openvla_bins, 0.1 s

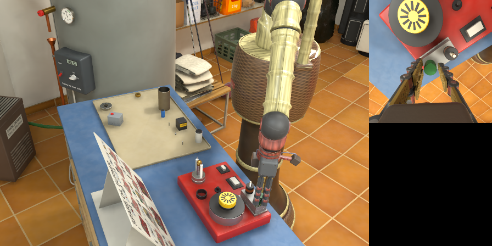R 246 233 1216, -3 81 58, 14 -57 81, 35. Base. Camera 997, 2 -82 -57

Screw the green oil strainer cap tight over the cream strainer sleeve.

127 128 128 129 94 104 67 128 128 128
